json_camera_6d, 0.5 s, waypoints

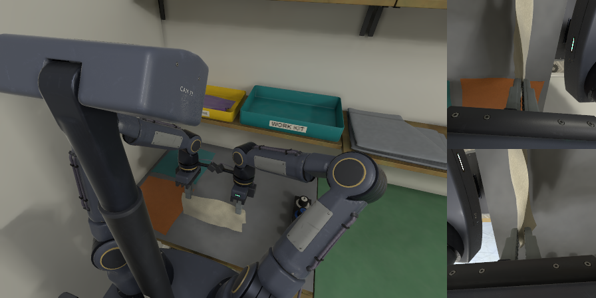R 56 212 820, -6 87 49, 32 -45 83, 10. L -128 170 868, -6 87 49, -32 45 -83, 3. Base. Camera 819, 1 -78 -62
{"right": {"position": [0.056, 0.212, 0.820], "rotation": [-0.945, -0.212, 0.251, 0.322, -0.449, 0.834], "gripper": 0.010}, "left": {"position": [-0.128, 0.170, 0.868], "rotation": [0.946, 0.206, -0.251, -0.319, 0.451, -0.834], "gripper": 0.003}, "base": [0.000, 0.000, 0.000]}

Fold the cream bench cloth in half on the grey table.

{"right": {"position": [0.055, 0.213, 0.817], "rotation": [-0.944, -0.212, 0.251, 0.322, -0.443, 0.837], "gripper": 0.005}, "left": {"position": [-0.129, 0.171, 0.866], "rotation": [0.945, 0.208, -0.254, -0.322, 0.439, -0.839], "gripper": 0.005}, "base": [0.000, 0.000, 0.000]}
